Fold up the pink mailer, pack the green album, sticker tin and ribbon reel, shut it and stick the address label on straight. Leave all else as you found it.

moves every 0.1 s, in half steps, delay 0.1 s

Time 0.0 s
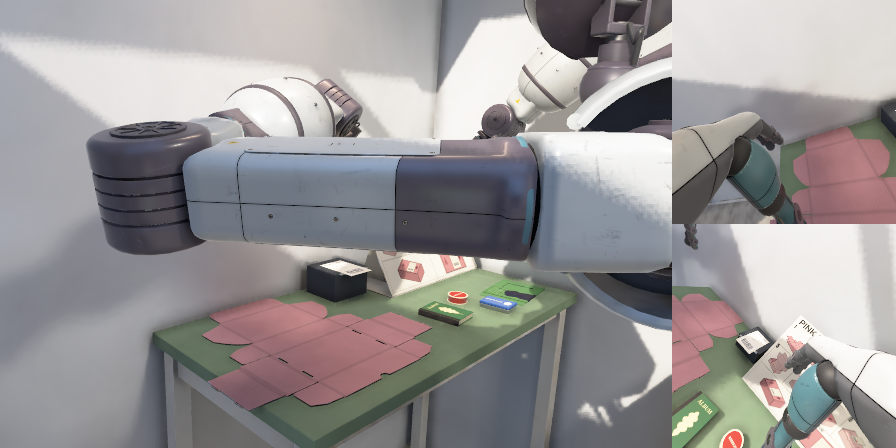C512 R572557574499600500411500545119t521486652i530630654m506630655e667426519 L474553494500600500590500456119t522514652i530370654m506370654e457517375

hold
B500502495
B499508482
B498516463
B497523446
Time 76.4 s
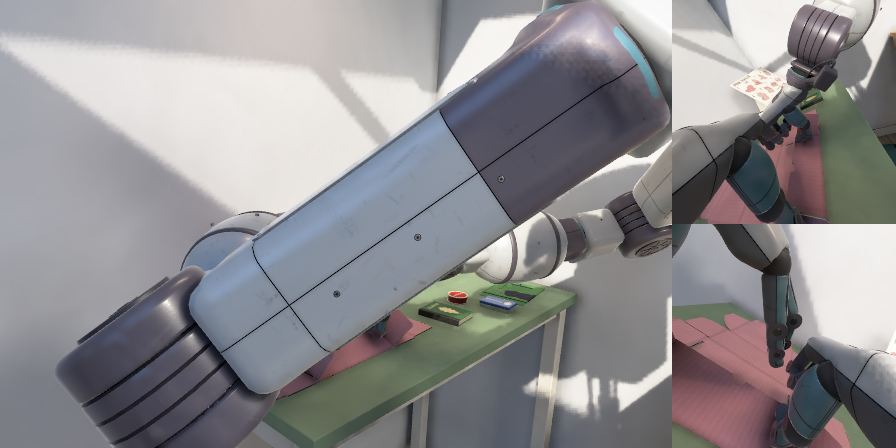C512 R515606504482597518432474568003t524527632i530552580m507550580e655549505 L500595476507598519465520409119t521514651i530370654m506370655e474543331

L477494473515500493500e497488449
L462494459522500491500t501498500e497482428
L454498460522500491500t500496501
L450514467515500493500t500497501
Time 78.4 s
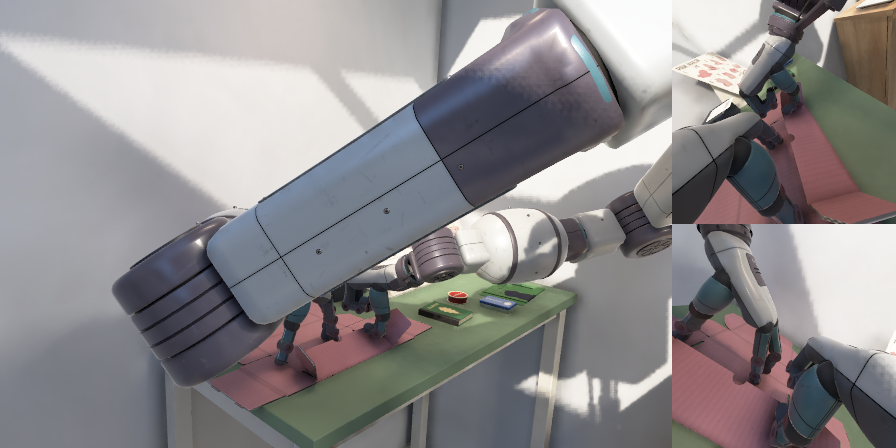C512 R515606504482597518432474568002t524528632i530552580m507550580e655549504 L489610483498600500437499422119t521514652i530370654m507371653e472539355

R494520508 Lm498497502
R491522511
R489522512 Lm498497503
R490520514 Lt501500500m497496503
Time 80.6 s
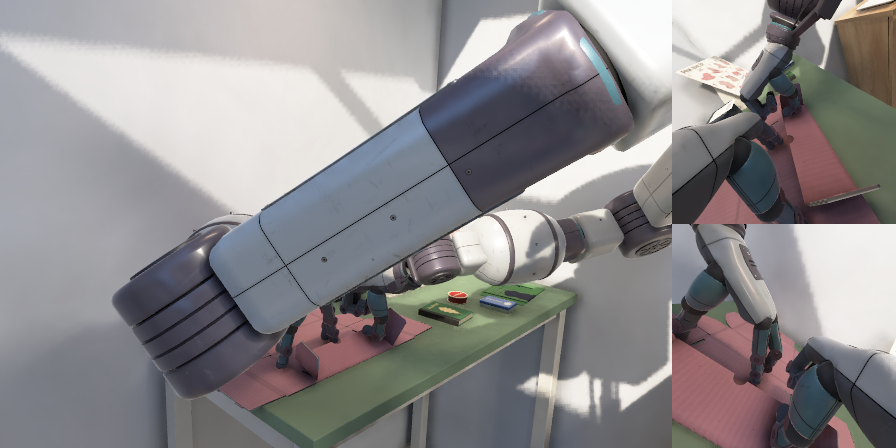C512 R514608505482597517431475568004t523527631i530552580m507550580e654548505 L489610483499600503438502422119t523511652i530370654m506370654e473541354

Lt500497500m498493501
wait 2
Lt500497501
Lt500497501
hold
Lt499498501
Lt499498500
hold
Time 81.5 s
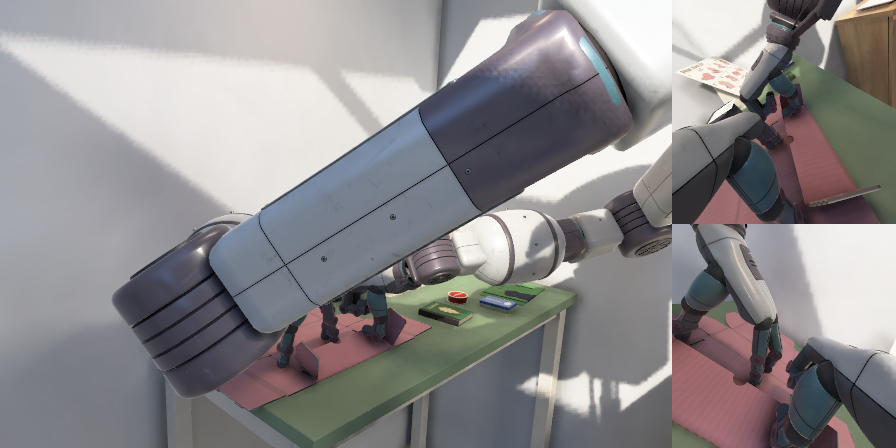C512 R514608505482597517431475568003t524527631i530552580m507550580e654548505 L489610483499600503438502422119t523509653i530370654m506370654e473541354

Lt499499500
Lt499497501
Lt499496501
Lt499497500
Lt499498500m498492500
Lt500498500
R491526513
R490530516
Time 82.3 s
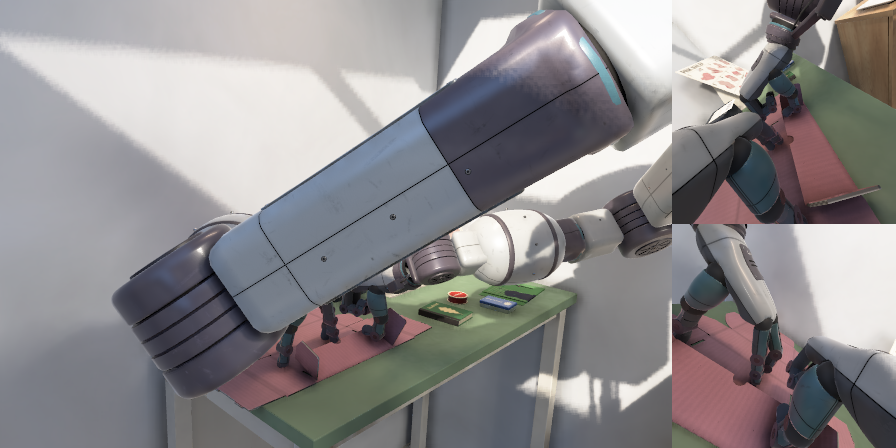C512 R514608505482597517431475568003t523527631i530552580m507550580e654548505 L489610483499600503438502422118t522509652i530370654m506370654e473540354

R490532516
hold
R497512509505502503500
R506486500507502504500
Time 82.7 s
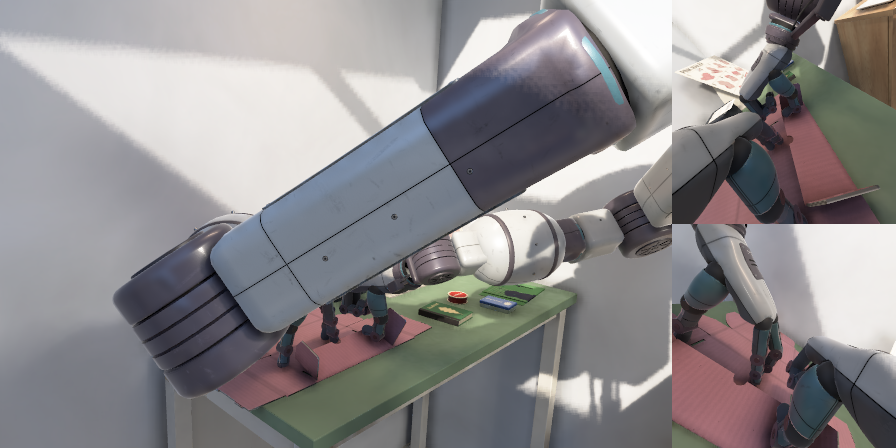C512 R514608505482597517431475568003t523527630i530552580m507550580e654548505 L489610482499600503438501422118t522508652i530370654m505370654e473540354

R519474486505502503500
R530472474497502497500e521490506
R538484467491500492500e517486509
R540494465488500487500e513488509 Lm496492500
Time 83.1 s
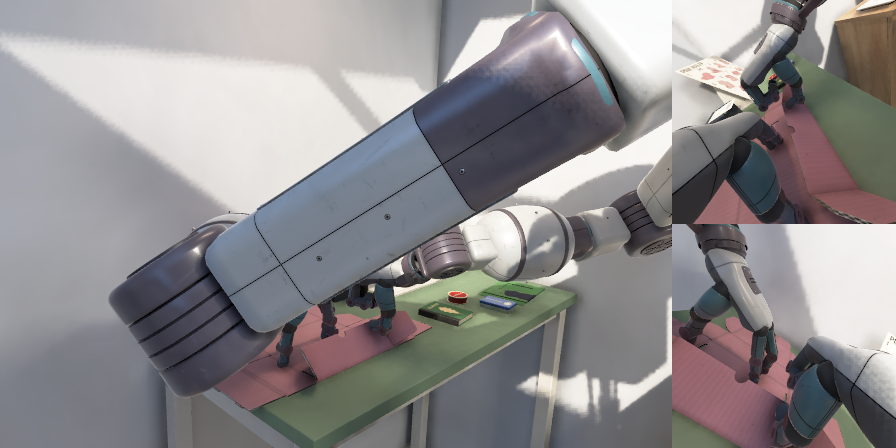C512 R518602501481597518432474568003t524527633i530552580m507550580e657548505 L489610483499600502437501422118t524508652i530370654m507370654e472540354

R539506463484500482500e508490506 Lt498499500e500494521
R536508466481500479500
R532498469485500484500 Lt497498500
R533486471 Lm496492500
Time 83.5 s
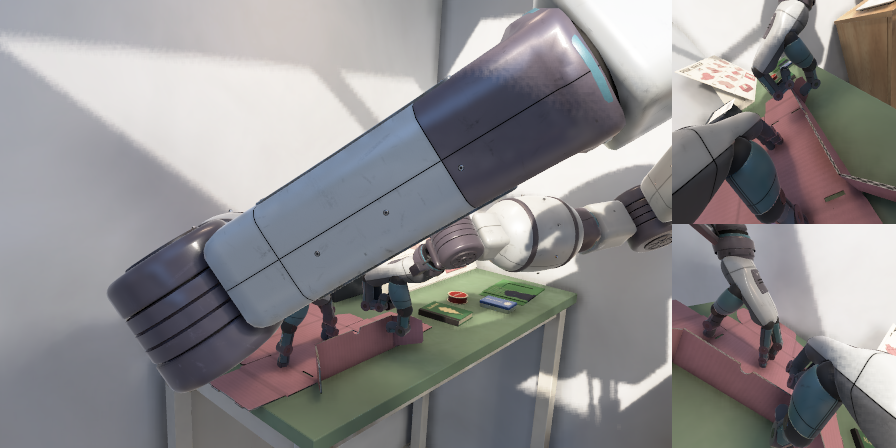C512 R526602493491599508430488570004t524527633i530552580m507550580e660546506 L489610483499600502437501422118t523508652i530370654m507370654e472539354

R528476483496488499500
R525476501497472505500 Lm496493501
R523476514498462507500 Lt498498501
R523478514499460509500e566432530 Lm497495501
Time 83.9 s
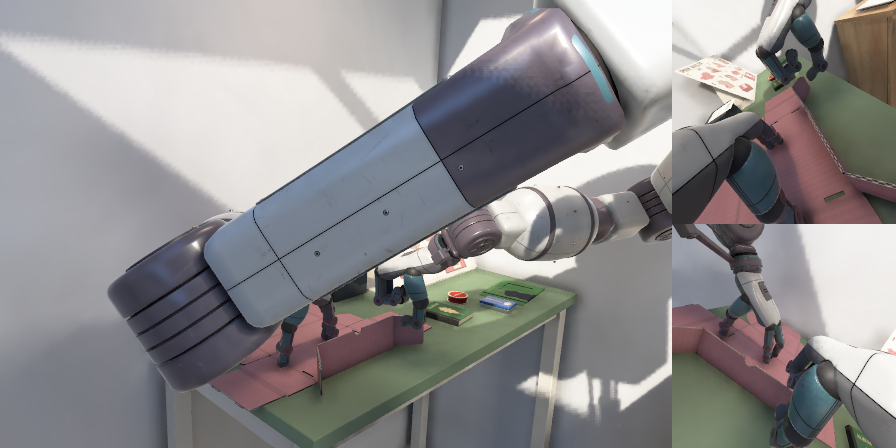C512 R532596490490599506422488561004t524527633i530552580m507550580e666541508 L489610483499600502437501422119t522508652i530370654m505367654e472539354

R521478514497460509500
R519478515497458511500 Lt498499500
R519478513497458511500 Lm498496500
R519478513497458511500 Lm498497501
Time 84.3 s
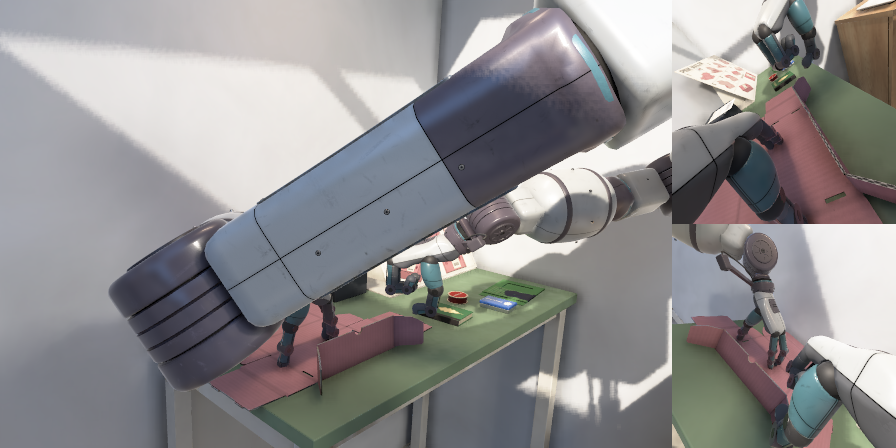C512 R536591491482598502409482537004t524527633i530552580m507550580e678528514 L489610483499600502437501422119t522509653i530370654m505367654e472539354

R518482511497460509500 Lm498498501
R517486509497460509500 Lt498498500
R514488506497458509500 Lm498499501
R510492505495458510500
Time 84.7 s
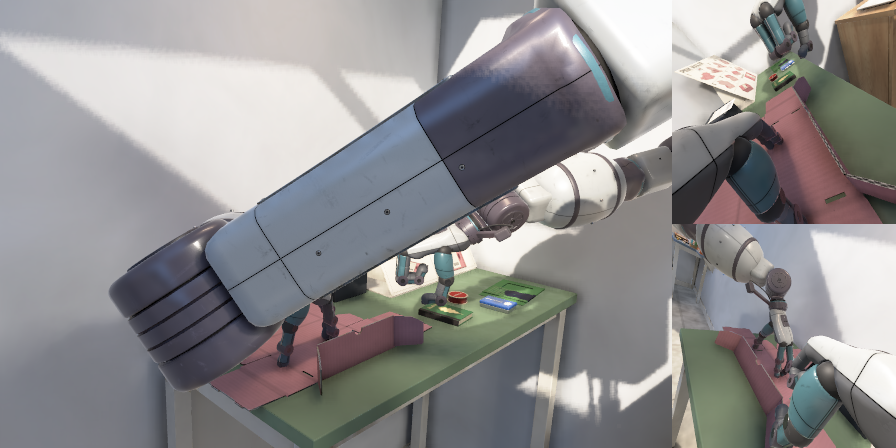C512 R540586492476597496403476510004t524527633i530552580m507550580e686516517 L489610483499600502437501422119t522509652i530370654m505367654e472539354

R505496503497462509500 Lt499496501m499500501
R502502501497468509500e486450521 Lt499497501m499501501
R501504498496470507500e479454521
R499506498497474505500 Lm499502502
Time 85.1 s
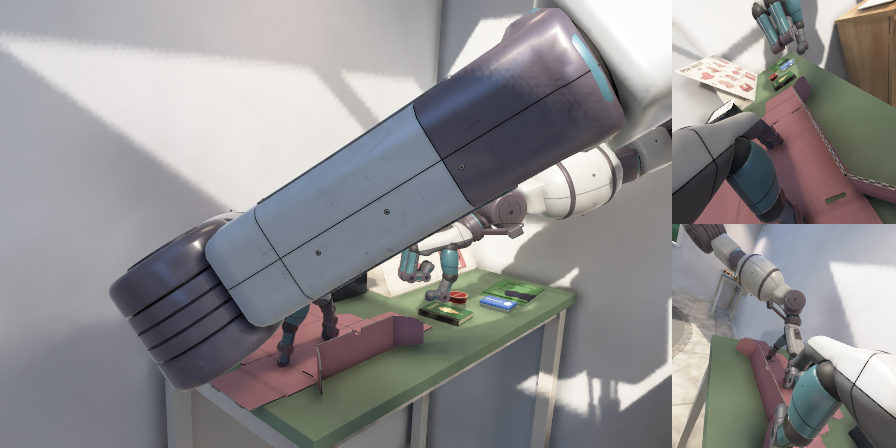C512 R541585491471595489406470486004t524527633i530552580m507550580e686504521 L489610483499600502437501422119t522509652i530370654m505367654e472539354

R498508499497476505500e481484512 Lt498498500
R495512497499478504500e492516500 Lm499502502
R495514491497474505500e499542490 Lm499503502
R492516486499468509500e497558482
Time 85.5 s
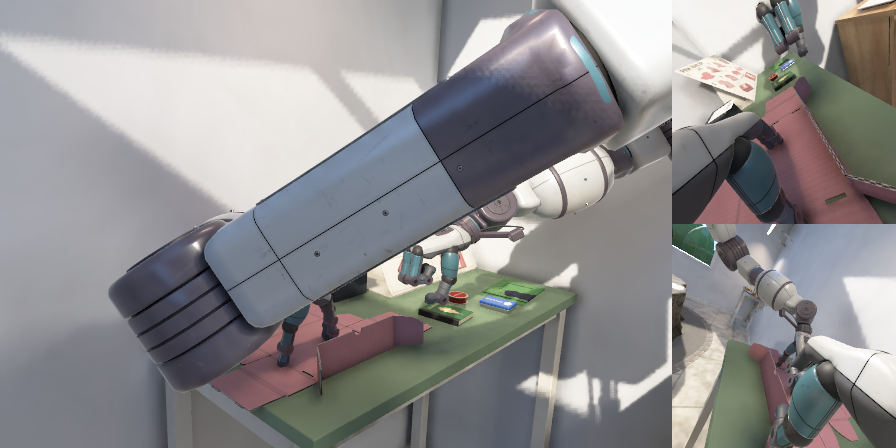C512 R541586489470594484411466471004t524527633i530552580m507550580e683501524 L489610483499600502438501422119t522509652i530370654m505367654e472540354

R490520480499462511500e489570478 Lt499496501
R489524478499460511500 Lm500504503
R489526476499460509500
R487524479499460509500 Lt499497501m500505503
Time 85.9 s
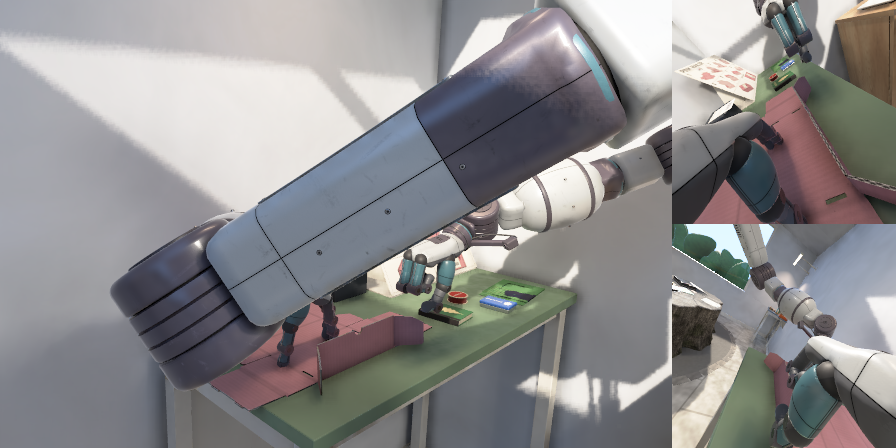C512 R540589485468592476424460449004t524527633i530552580m507550580e681513520 L489610484499600502438501422119t522509652i530370654m506368654e472539354

R491522484499466509500
R494514494 Lt499498500
Lt499499499m499505502
R497502503499500498500 Lm499506502
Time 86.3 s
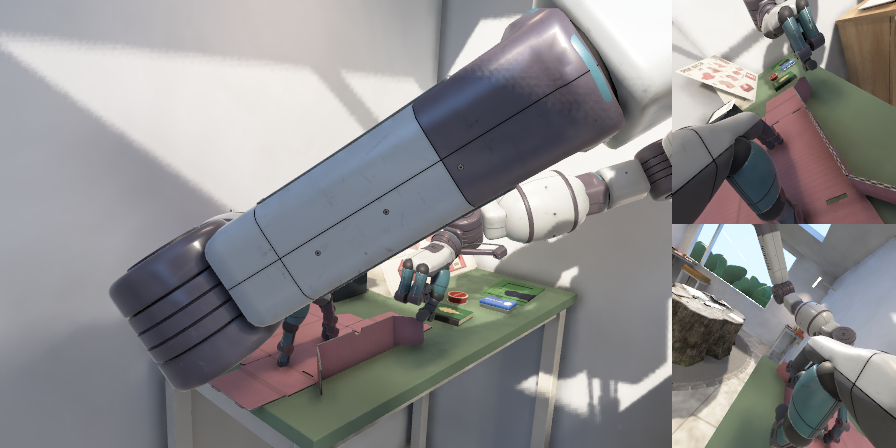C512 R538592481469590469437456436004t524527633i530552580m507550580e675521518 L489610484499600502438502422119t522510652i530370654m506368654e472539354

hold
hold
R499504502 Lt499498501
Lm499506503
Lm499507503
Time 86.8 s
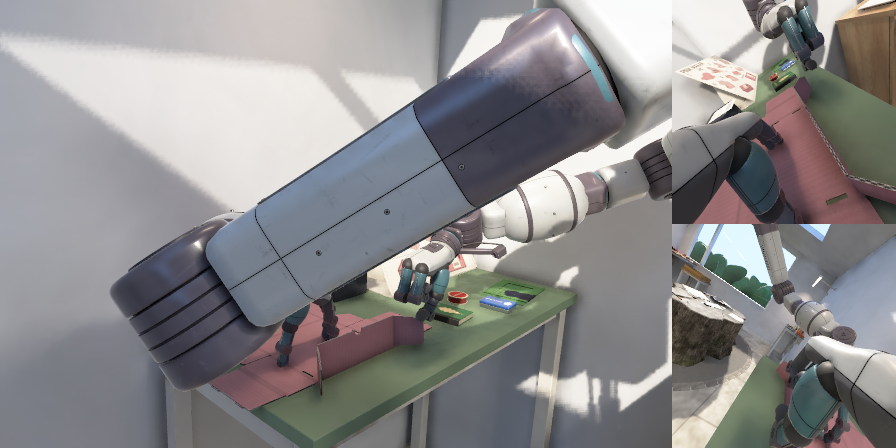C512 R538592481469590469436456436004t524527633i530552580m507550580e675521518 L490610484500600502438502422119t522511651i530370654m506368654e472539354

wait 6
Lm499507502
hold
Lt499497500
Lt499496501m500508503
Lt499497501
Lt499498500
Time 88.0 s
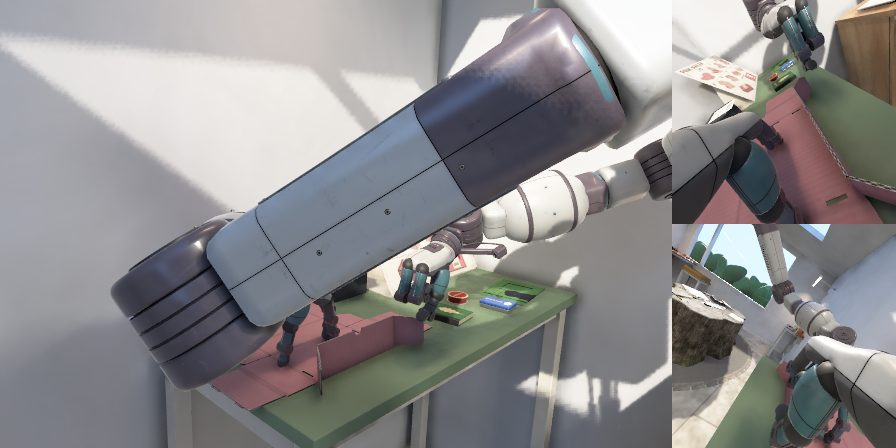C512 R538592481469590469436456436004t524527633i530552580m507550580e675521518 L490610484499600502437502422119t522510652i530370654m506369654e472539354

Lt499498500
hold
hold
hold
hold
Lm500509503
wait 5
R492518507
R485534511
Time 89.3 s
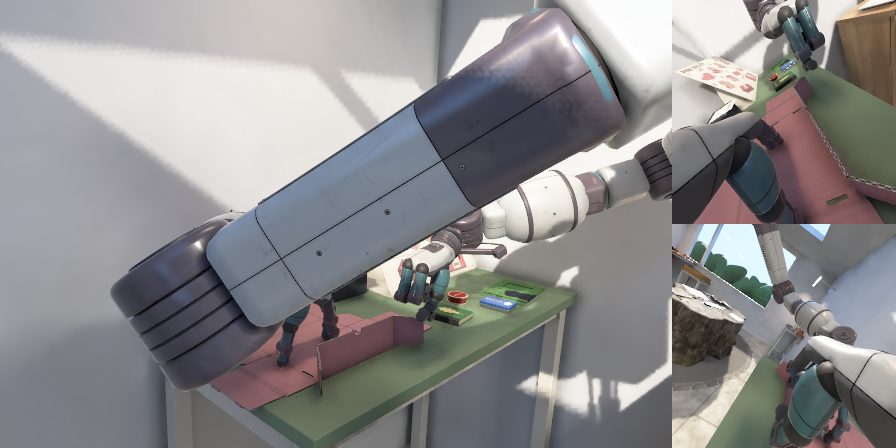C512 R538592481469590469436456436004t524527633i530552580m507550580e675521518 L490610484500600503438502422119t522511651i530370654m506369654e472540354

R486550508e480524496
R494554508e486522494
R506548519 Lm499510502
R513532536 Lt500497501
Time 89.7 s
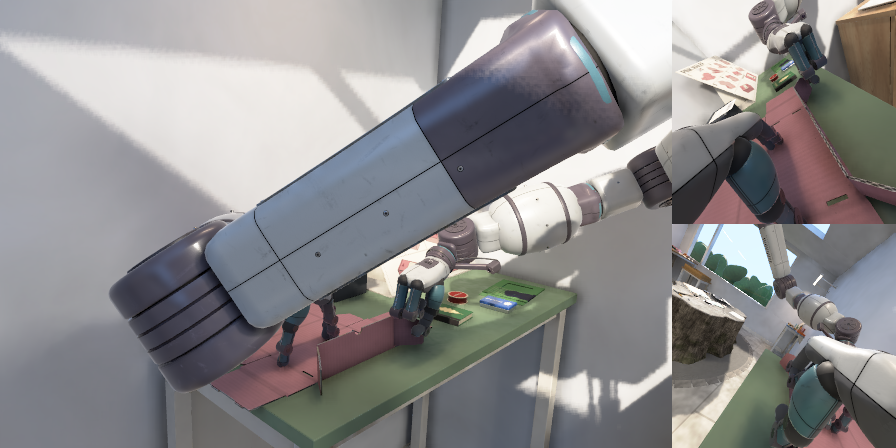C512 R537602482469590469436456436004t524527633i530552580m507550580e672525517 L490610484500600503438502422119t522511651i530370654m506369654e472540354

R513524548
R506522555
R491516553
R479512548 Lm500509503
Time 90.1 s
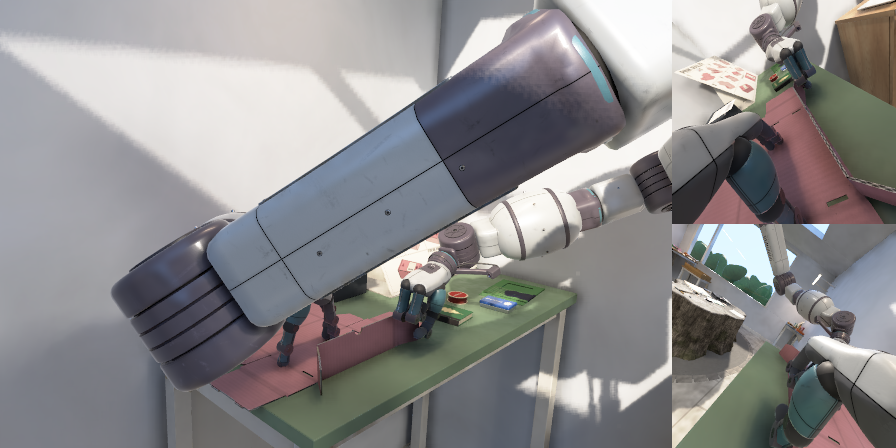C512 R539606492469590469436456436004t524527633i530552580m507550580e672527516 L490610484499600503437502422119t522511652i530370654m505370654e472540355

R469506541e466502506
R464502534
R458494521m501499500
R454490514
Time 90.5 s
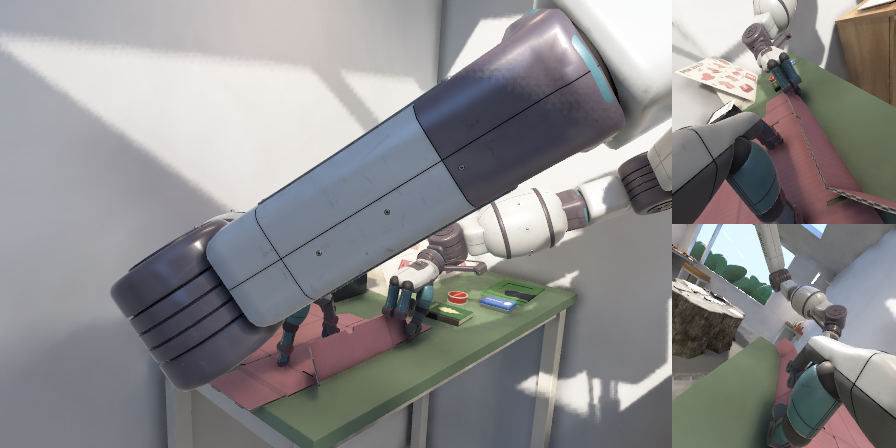C512 R534606499469590469436456437005t529526634i530552580m507550580e666529517 L490610484500600503437502422119t522510652i530370654m506369654e472540355

R447484504 Lt500498500
R448486495m499500500 Lt500498500
R463494495
Lm501509503
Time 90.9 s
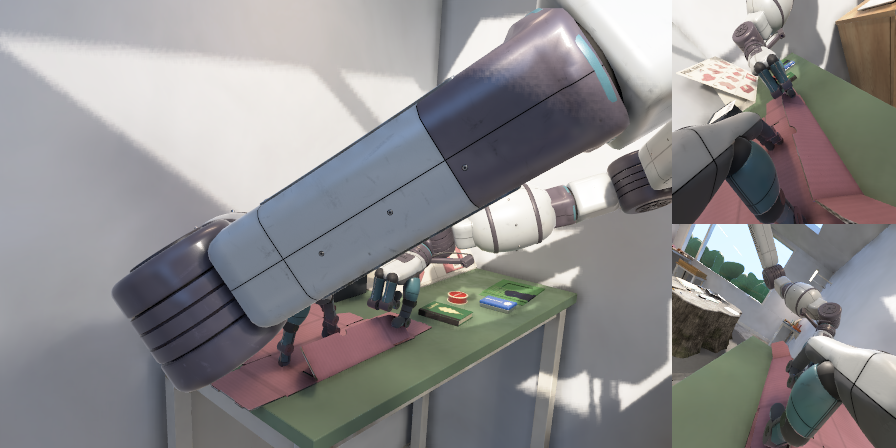C512 R526602498470590470435457437005t531525634i530552580m508549580e661529518 L490610484500600503438502422119t522509652i530370654m505370654e472540354

hold
Lt500499500
hold
Lt501499500
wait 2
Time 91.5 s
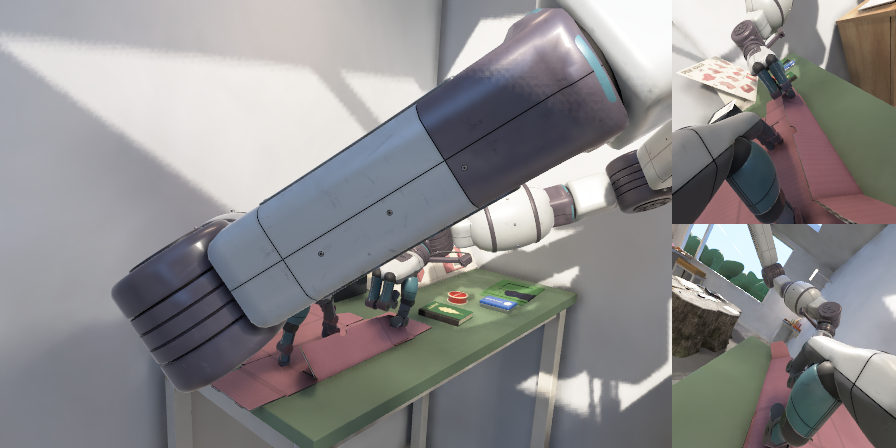C512 R526602498470591470434458438005t531525634i530552580m507549580e660528518 L490610484500600503438502422119t522509651i530370654m506370654e472540354

hold
Lt501499501
hold
hold
Lm501509503
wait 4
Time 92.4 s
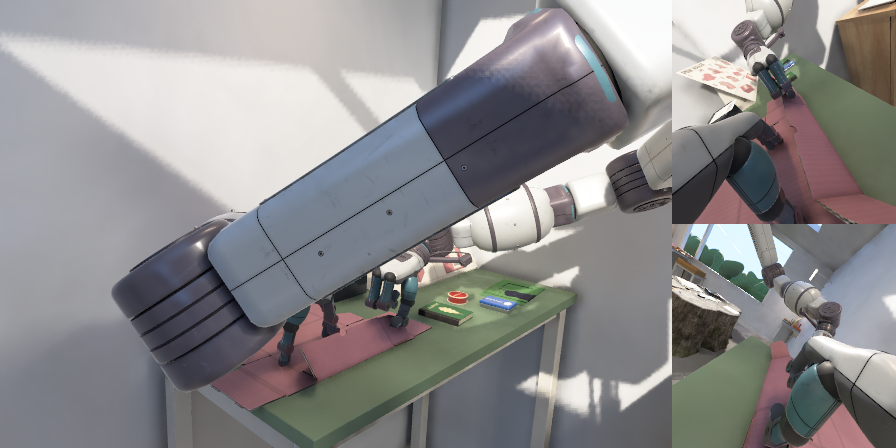C512 R526602498470591470434458438005t531525634i530552580m507549580e660528518 L490610484500600503438502422118t522509652i530370654m506370654e472540354

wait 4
Lt501499500
Lt501498500
Lt501498501
hold
Lt501499500
Lt500500499
Lt501499500
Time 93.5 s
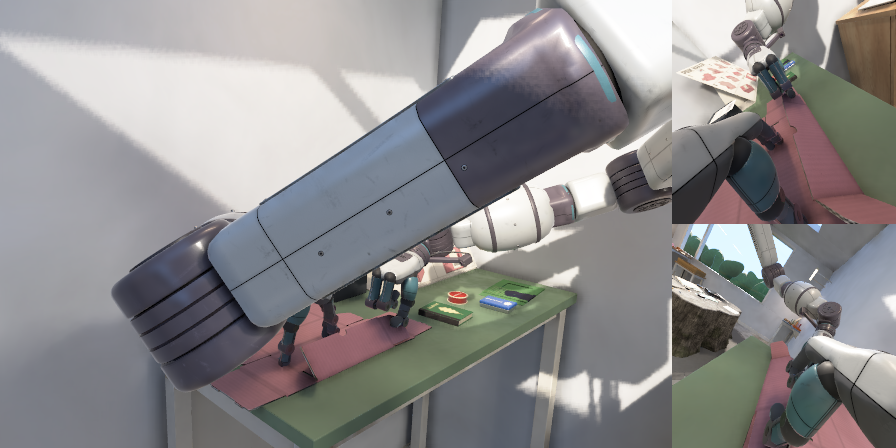C512 R526602498470591470434458438005t531525634i530552580m507549580e660528518 L490610484499600503438502422118t522508653i530370654m506370655e472540354

hold
Lt501498501
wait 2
R505512509
R523516514e514500498
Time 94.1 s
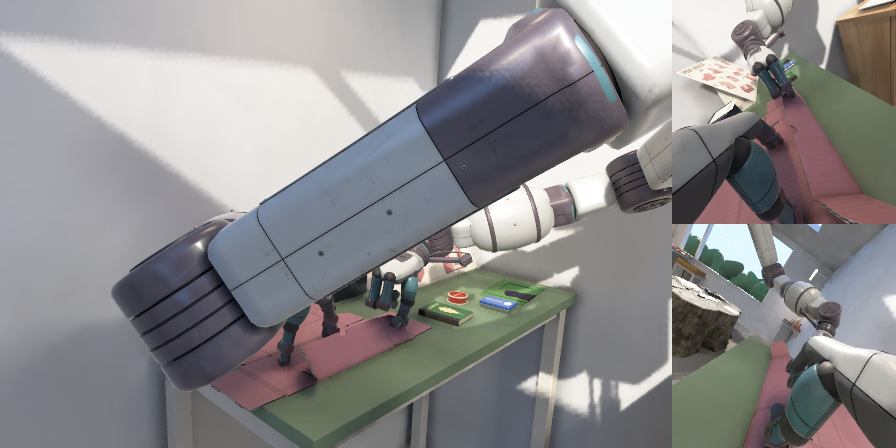C512 R526602498470591470434458438005t531525634i530552580m507549580e660528518 L490610484499600503438502422118t522509652i530370654m506370655e472540354

R539520511e529498498
R547522502e536498495 Lm500509502
R547522484
R541516469 Lt500499500
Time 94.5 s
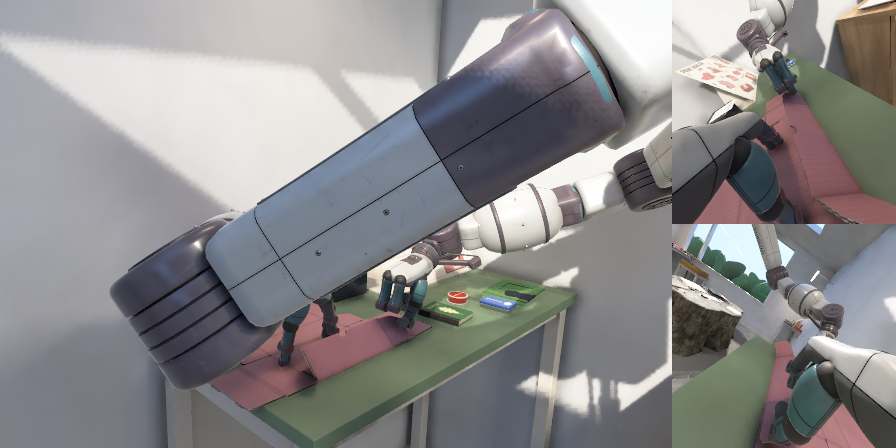C512 R533604499469590470435457437001t526529633i530552580m507549580e665527518 L490610484499600502438501422118t523508652i530370654m506369655e472540355

R528508456
R516506451 Lt499497501
R506502465 Lt500496501
R502504485 Lt500497501
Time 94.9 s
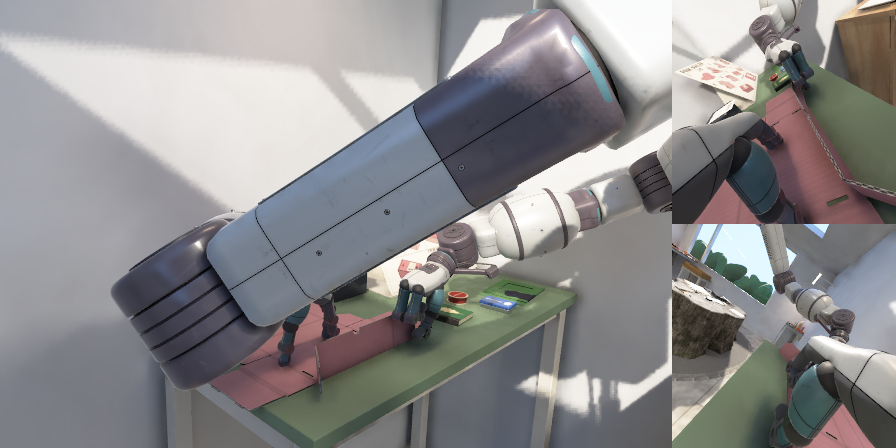C512 R539606491469590470436457436003t524527633i530552580m507549580e672528516 L490610484499600502438502422118t523509652i530370654m506370654e472540355

hold
Lt499498500
Lt499499500m499509503
hold
Lt499497501
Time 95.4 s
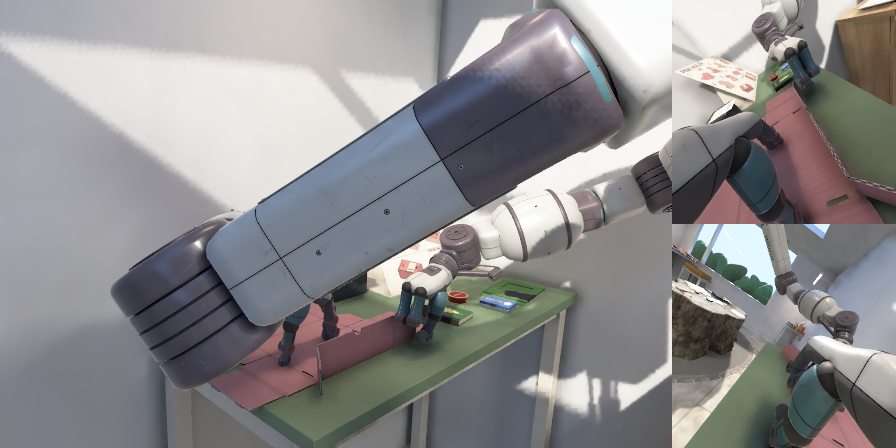C512 R540606489469590469436456436003t524527633i530552580m507549580e673528516 L490610484499600502437502422118t522508652i530370654m506370654e472540355

hold
Lt499498500
Lt499499499
Lm500509502
Lt499498500
Lt499499500
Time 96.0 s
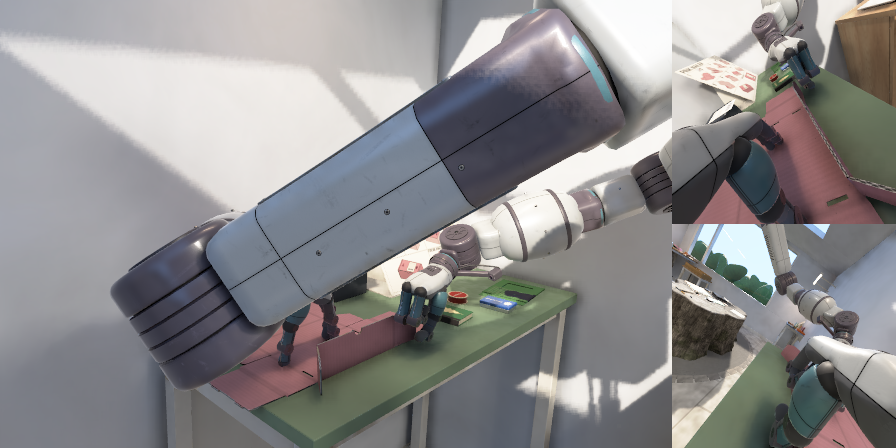C512 R540606489469590469436456436003t524527633i530552580m507549580e673528516 L490610484499600502437502422119t522509652i530370654m506369654e472540355

hold
hold
hold
hold
hold
hold
hold
Lm500508503
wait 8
Lt498499500
hold
hold
hold
hold
Lm499509503
hold
hold
hold
hold
hold
hold
Lm500509503
hold
hold
Lt499499501
Lm500508503
hold
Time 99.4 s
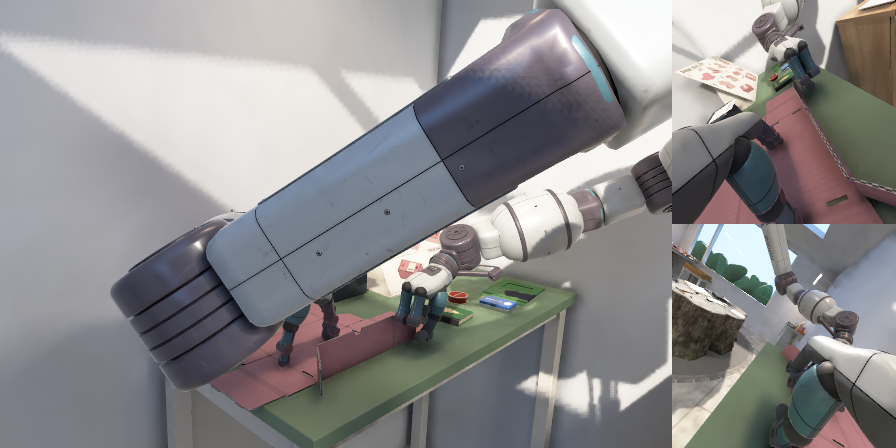C512 R540606489469590469436456436003t524527633i530552580m507549580e673528516 L490610484500600503438502422119t522510651i530370654m506370655e472540355

Lt499499500
L498524492
L498504492
L499488484487502504500t499500500
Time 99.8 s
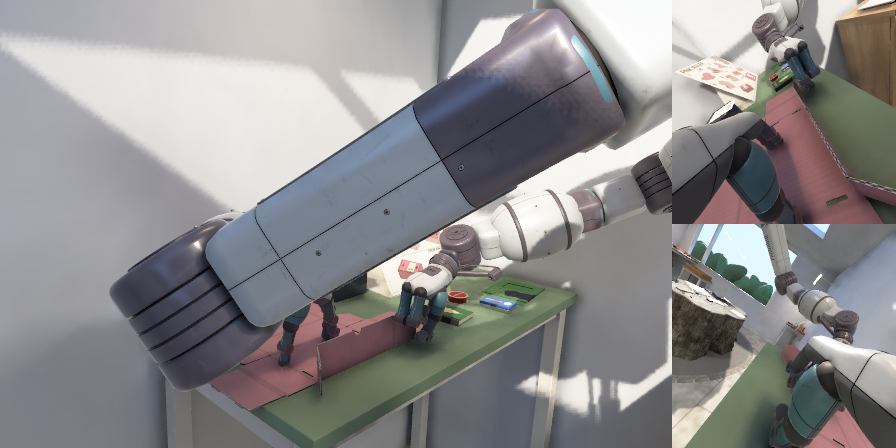C512 R540606489469590469436456436003t524527633i530552580m507549580e673528515 L490610484500600502438501422118t521508652i530370654m505369655e472540354

L500476466488506502500t500504500
L502474445489510499500t500505500m501504500
L505482427493512496500m500495498
L507496420492510494500m500493497
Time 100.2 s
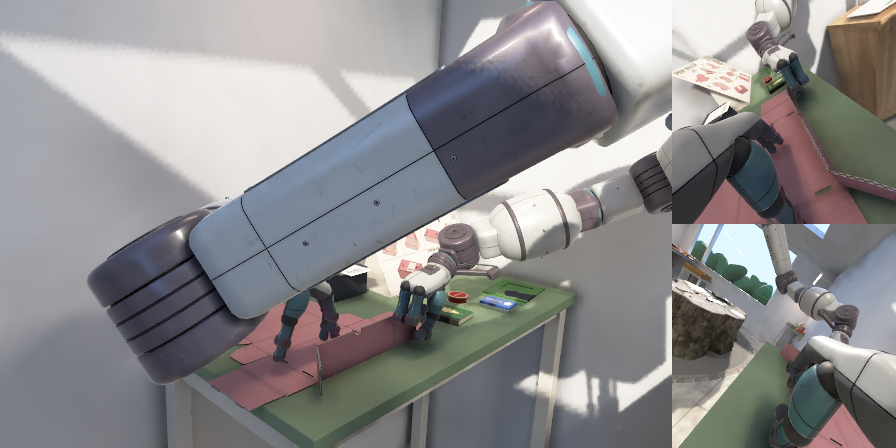C512 R539606489469590469436456436003t524527633i530552580m507549580e673528516 L490605476499600497434497425119t521513652i530370654m506377657e469536351

L509506426494510494500m500494498
L506516446494508495500m500497499
L507530469
L507536488
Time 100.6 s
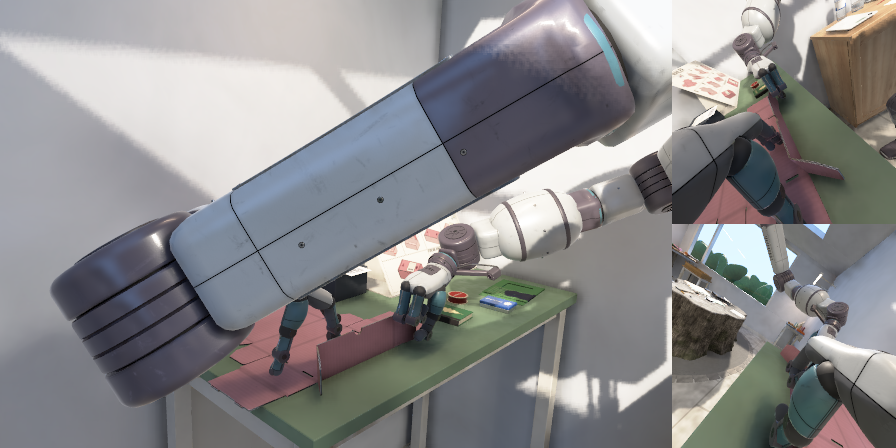C512 R539606489469590469436456436003t524527633i530552580m507549580e673528516 L491606463501600494429496429119t521514652i530370654m506370655e468535341

L505538494500500500500
L505530494506500506500
L507530489513500515500
L509526489515500523500m499498501e500502460
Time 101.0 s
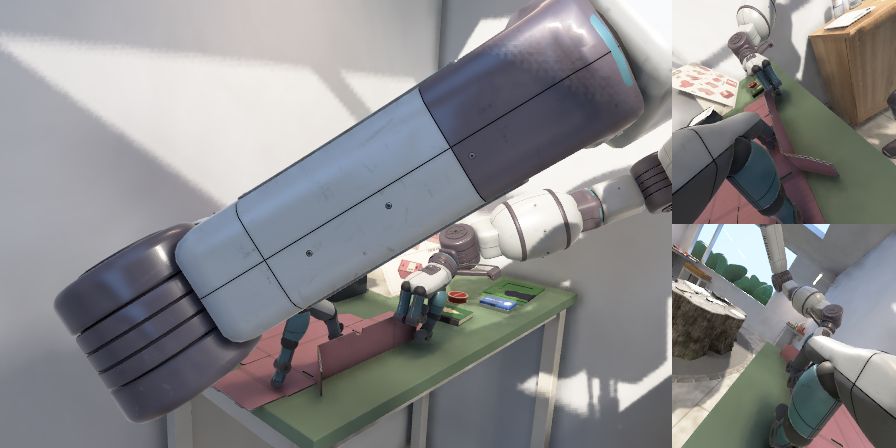C512 R539606489469590469436456436003t524527633i530552580m507549580e673528516 L492610462499600498429498429119t521513652i530370654m506371653e469537338

L509524489516500526500e500500460
L508520491511500522500e501500470
Rm501501500
L503518497496500507500m499499502
